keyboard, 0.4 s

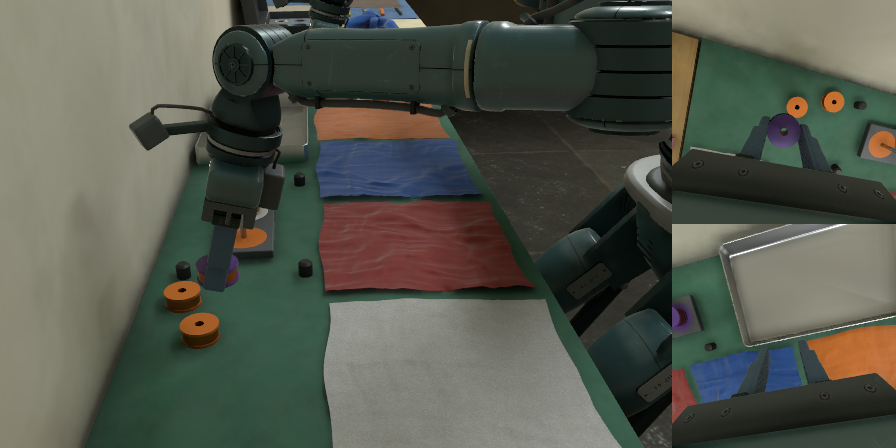R -50 337 1217, -25 97 -1, -5 0 100, 40. L -123 346 603, -25 97 -2, -8 0 100, 40. Base. Camera 449, -1 45 89, 100 1 0

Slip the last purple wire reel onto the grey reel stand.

L> a4 w76 e2 x10
